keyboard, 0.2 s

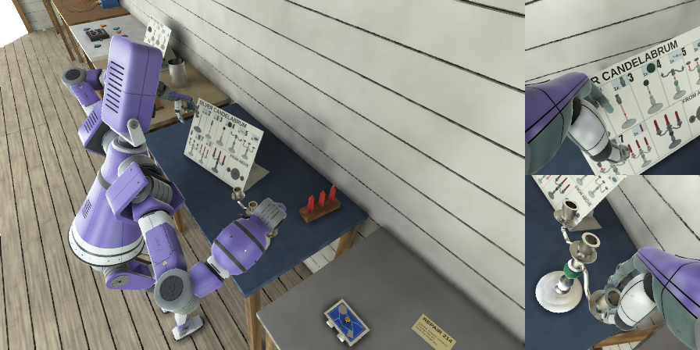R 21 835 615, 0 100 0, 22 0 98, 22, tips 14 28 123, 24 65 125, 5 64 124, -10 42 56. L -334 782 1182, 22 94 -26, -77 1 -64, 37, tips 15 -11 124, 15 -82 125, 6 -44 74, -10 -40 66. Base. Camera 1035, -1 70 72, 100 1 0

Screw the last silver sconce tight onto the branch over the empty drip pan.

R> d1 e10 x15
